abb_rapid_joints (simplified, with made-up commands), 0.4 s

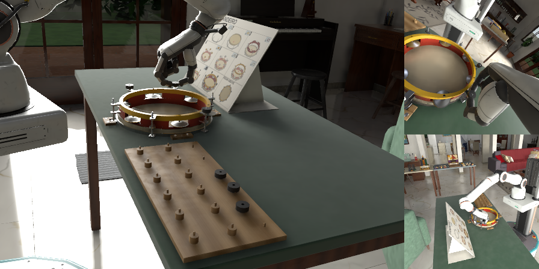R joints -6 60 54 -28 125 161, 640 107 55, -1 0 -100, -94 34 0, 8, tips 24 46 154, 25 85 156, 9 64 89, -14 61 79, -31 59 72. Torso joints 489. Base. Camera -146 -936 426, 61 69 -38, 76 -64 6
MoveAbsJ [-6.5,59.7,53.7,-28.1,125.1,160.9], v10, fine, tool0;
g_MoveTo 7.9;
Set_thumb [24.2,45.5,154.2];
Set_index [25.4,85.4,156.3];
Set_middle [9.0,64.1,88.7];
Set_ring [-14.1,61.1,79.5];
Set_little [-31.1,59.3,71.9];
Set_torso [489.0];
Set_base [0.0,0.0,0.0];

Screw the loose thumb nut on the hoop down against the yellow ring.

MoveAbsJ [-8.7,61.0,51.3,-37.1,130.3,148.2], v100, fine, tool0;
g_MoveTo 9.9;
Set_thumb [24.3,43.6,154.1];
Set_index [25.3,86.5,156.4];
Set_middle [9.0,64.1,88.6];
Set_ring [-14.2,61.4,79.1];
Set_little [-30.6,59.3,71.9];
Set_base [0.0,-0.1,0.0];
